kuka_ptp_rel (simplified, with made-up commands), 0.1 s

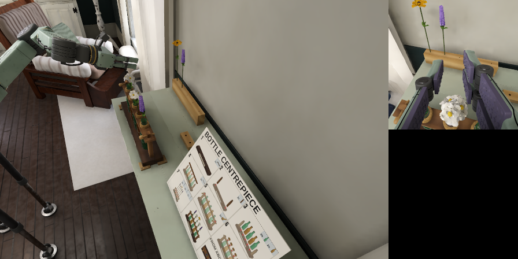R joints -53 107 66 121 -51 -94 100, 798 -18 338, 88 24 -41, 26 -96 -1, 26. Torso joints 605. Base. Camera 663 -871 781, 34 63 -70, 91 -41 6

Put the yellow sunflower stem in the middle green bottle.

PTP_REL {A1 -0.56, A2 -1.09, A3 1.15, A4 -2.06, A5 1.31, A6 2.54, A7 1.71}
